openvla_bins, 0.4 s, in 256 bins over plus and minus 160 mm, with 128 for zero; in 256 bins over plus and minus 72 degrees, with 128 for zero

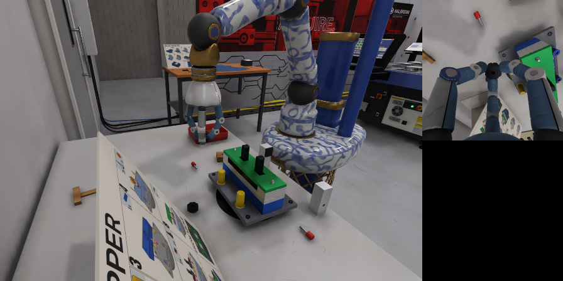R -21 -12 595, -2 90 43, 83 26 -49, 22, tips 0 -19 147, 18 10 146, -16 10 147. Base. Camera 394, 2 -90 -44

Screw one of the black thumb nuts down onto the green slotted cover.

186 129 129 129 124 126 14 128 128 128 128 128 128 128 128 128 128 128 128
